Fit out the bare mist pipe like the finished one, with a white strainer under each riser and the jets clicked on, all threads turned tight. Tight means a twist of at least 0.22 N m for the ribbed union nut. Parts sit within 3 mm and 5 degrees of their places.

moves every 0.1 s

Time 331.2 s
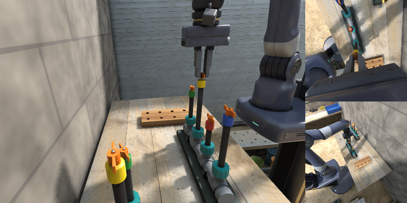C523 R533534368501600500400501490013e603451409

R500504501
R501503501
hold
hold
hold
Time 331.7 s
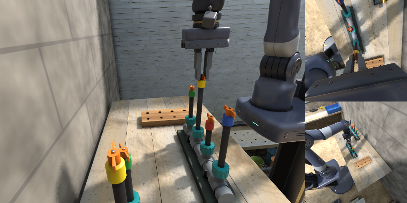C523 R533535368501600500400501490013e603451409

R500501501500500500514
hold
hold
hold
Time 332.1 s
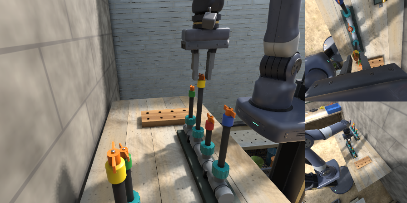C523 R533535368501600500400501490027e602451409

R501496500
R501490501
R501485501500502500500
R501484501500506500500
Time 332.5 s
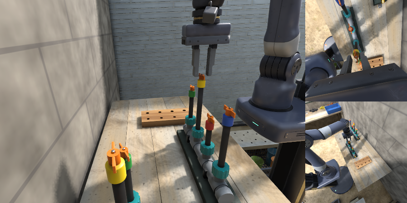C523 R533532368501600500400501492027e603451409

R503483500500513500533
R506481500500523500500
R509481499500531500500
R511482499500534500500
